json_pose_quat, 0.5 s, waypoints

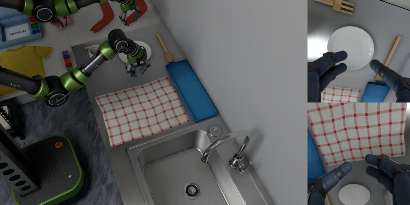R 687 -218 256, 0 0 -100, -98 18 0, 21, tips 0 -20 145, 12 19 146, -12 19 146. L 825 172 216, 5 0 -100, 100 6 5, 38, tips 0 28 145, 12 -27 147, -12 -27 147. Base. Camera 346 -1064 1334, 25 50 -83, 89 -45 -1
{"right": {"position": [0.687, -0.218, 0.256], "rotation": [0.002, -0.640, 0.769, 0.001], "gripper": 0.021, "thumb": [0.000, -0.020, 0.145], "index": [0.012, 0.019, 0.146], "middle": [-0.012, 0.019, 0.146]}, "left": {"position": [0.825, 0.172, 0.216], "rotation": [0.020, 0.684, 0.729, 0.019], "gripper": 0.038, "thumb": [0.000, 0.028, 0.145], "index": [0.012, -0.027, 0.147], "middle": [-0.012, -0.027, 0.147]}, "base": [0.000, 0.000, 0.000]}

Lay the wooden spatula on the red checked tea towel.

{"right": {"position": [0.686, -0.219, 0.256], "rotation": [0.003, -0.640, 0.769, 0.001], "gripper": 0.022}, "left": {"position": [0.824, 0.171, 0.217], "thumb": [0.000, 0.028, 0.146], "index": [0.012, -0.027, 0.146], "middle": [-0.012, -0.027, 0.146]}, "base": [0.095, -0.008, -0.080]}
